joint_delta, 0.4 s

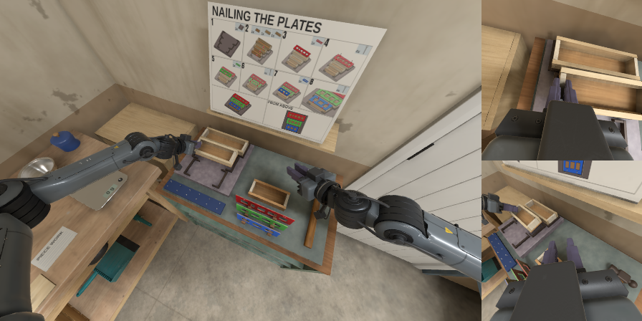R joints 79 65 -93 130 -21 -33 95, 523 -132 237, 72 48 -50, 55 -83 0, 22. L joints 74 54 -91 88 -30 -16 97, 676 282 107, 66 -23 -71, -29 -96 4, 11. Torso joints 389. Base. Head 8 58. Camera 228 10 728, 53 7 -85, 14 -99 0

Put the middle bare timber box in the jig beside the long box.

R500500500500500500500500 L488494499490514502493489 B500500500
